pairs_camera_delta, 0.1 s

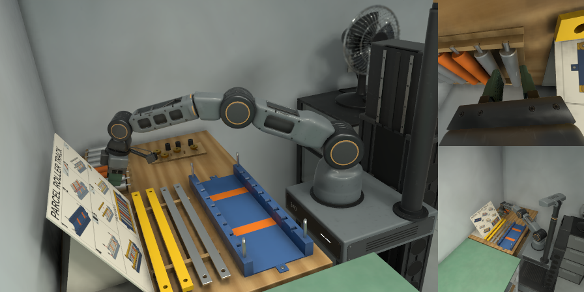R -330 100 1175, -26 84 47, 28 54 -80, 34. Base. Camera 616, -8 -91 -42

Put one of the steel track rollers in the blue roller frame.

position x=-3 y=+4 z=+0
